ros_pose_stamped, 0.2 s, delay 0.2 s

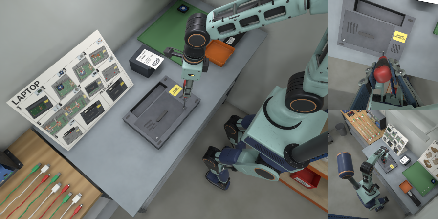R 369 176 199, -1 0 -100, 50 -86 0, 31. Base. Camera 179 574 884, 27 -36 -89, -79 -61 0
pose: {position: {x: 0.3687, y: 0.1758, z: 0.1992}, orientation: {x: 0.966, y: 0.260, z: -0.004, w: 0.001}}
gripper: {position: 0.0313}
base: {forward: 0.0000, left: 0.0000, turn_left: 0.000}

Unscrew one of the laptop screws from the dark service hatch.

pose: {position: {x: 0.3692, y: 0.1782, z: 0.1994}, orientation: {x: 0.980, y: -0.201, z: -0.001, w: 0.002}}
gripper: {position: 0.0005}
base: {forward: -0.0001, left: 0.0002, turn_left: 0.000}
